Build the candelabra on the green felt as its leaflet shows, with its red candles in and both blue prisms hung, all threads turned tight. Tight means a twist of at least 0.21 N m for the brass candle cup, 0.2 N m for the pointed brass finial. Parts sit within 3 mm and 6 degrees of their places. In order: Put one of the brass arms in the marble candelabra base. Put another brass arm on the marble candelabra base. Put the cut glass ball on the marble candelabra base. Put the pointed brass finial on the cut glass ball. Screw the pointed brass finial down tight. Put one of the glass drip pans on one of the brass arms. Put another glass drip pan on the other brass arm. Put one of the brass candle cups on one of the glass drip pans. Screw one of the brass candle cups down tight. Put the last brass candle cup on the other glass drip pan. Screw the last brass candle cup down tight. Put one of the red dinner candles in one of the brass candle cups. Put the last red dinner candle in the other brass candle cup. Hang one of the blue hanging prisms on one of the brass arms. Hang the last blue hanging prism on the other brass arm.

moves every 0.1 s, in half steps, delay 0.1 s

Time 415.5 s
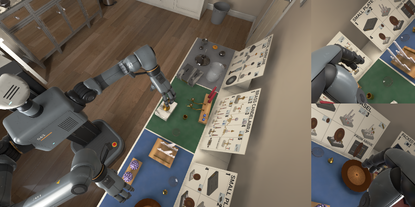C563 R457681248499600500573501432096t517487622i529606624m506607625r482607621e364647219 L501661343501600501427500568096t517513622i529394623m506393625r482393621e448680409

hold
R500494500 L500496500
R500484500e500484500 L500484500e500484500
R500468500e500468500 L500466500e500468500
R498454499e500458500 L497452501e500456500
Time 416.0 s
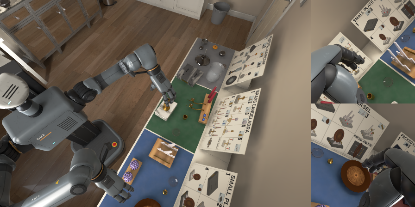C563 R457679248499600500573501432096t517487622i529606624m506607625r482607621e364646219 L501659343500600501427500568096t517513622i529394623m506393625r482393621e448679409

R497448501e499454502 L497448501e501450498
R500454500e499456502 L500454500e500456500
R500462500e500462500 L500462500e500462500
R500464500e501464498 L500466500e500464500
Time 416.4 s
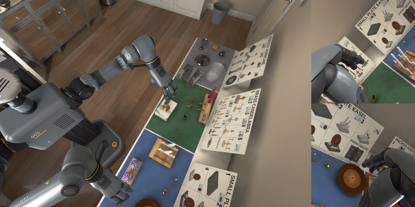C563 R457669248499600500573501432096t517487622i529606624m506607625r482607621e364636219 L501648343501600501427500568096t517513622i529394623m506393625r482393621e448669408

R500460500e500460500 L500460500e500460500
R500458500e500458500 L500458500e500458500
R498460499e500460500 L498460499e500460500
R500470500e499464497 L498470499e499468502
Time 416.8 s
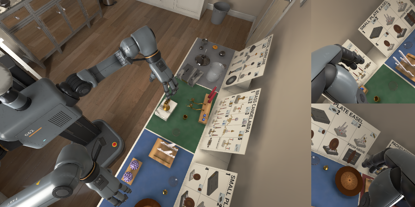C563 R457660248499600500573501432096t517487622i529606624m506607625r482607621e364628219 L501639343500600501427500568096t517513622i529394623m506393625r482393621e448660408

R500484500e499476497 L500484500e497482501
R500496500
hold
hold
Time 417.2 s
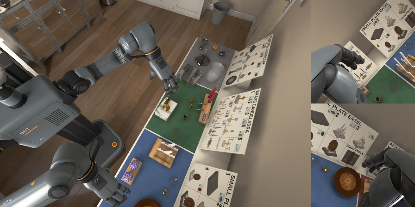C563 R457657248499600500573501432096t517487622i529606624m506607625r482607621e364623218 L501637343501600501427500568096t517513622i529394623m506393625r482393621e448656409

hold
hold
B500500498
B500500493
B500500487
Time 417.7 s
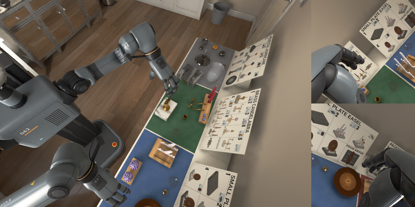C563 R457657247499600500573501432096t517487622i529606623m506607625r482607621e363623218 L501636343500600501427500569096t517513622i529394623m506393625r482393621e448656409

B500500480
B500500474
L499498497 B500500468
L499500497 B500500462
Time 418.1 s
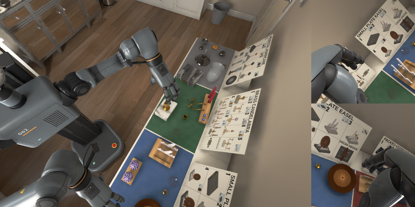C563 R451657240499600500568501427096t517487622i529606624m506607625r482607621e358623218 L502636333501600501432500573096t517513622i529394623m506393625r482393621e452656403

R498500499 L499500497 B500500457
B500500452
R497500497 B500500448
B500500443
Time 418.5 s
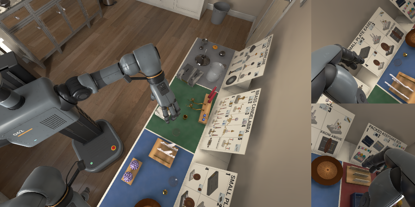C563 R438657227499600500558501419096t517487622i529606623m506607625r482607621e343623217 L501637311501600501442500582096t517513622i529394623m506393625r482393621e461655389

R498498499 B500500438
L499498497 B500500434
B500500430
B500500427
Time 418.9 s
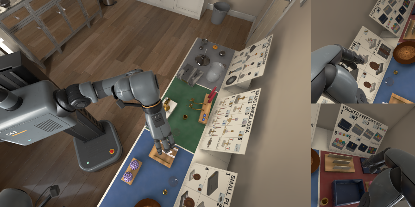C563 R417657211499600501541501409096t517487622i529606623m506607625r482607621e322623219 L494636282501600500459500591096t517513622i529394623m506393625r482393621e470655366

B500500423
B500500421
B500500418
B500500417
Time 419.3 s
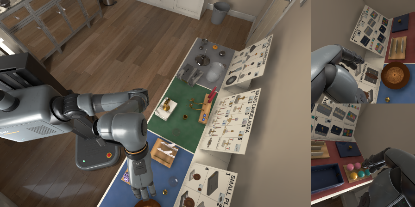C563 R387657197499600501519501402096t517487622i529606623m506607625r482607621e298623227 L479636248501600500481500598096t517513622i529394623m506393625r482393621e475655337

R497500501 B500500415
B500500414
B500500413
B500500414
